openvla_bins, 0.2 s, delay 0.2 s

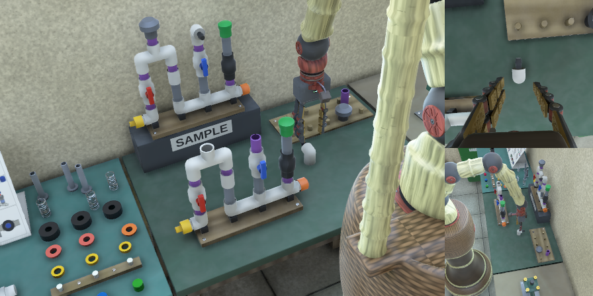R 254 -52 1510, 9 77 64, 94 -28 21, 56. Base. Camera 1087, -9 -76 -65

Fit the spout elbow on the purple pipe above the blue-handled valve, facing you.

128 131 131 128 128 128 107 128 128 128
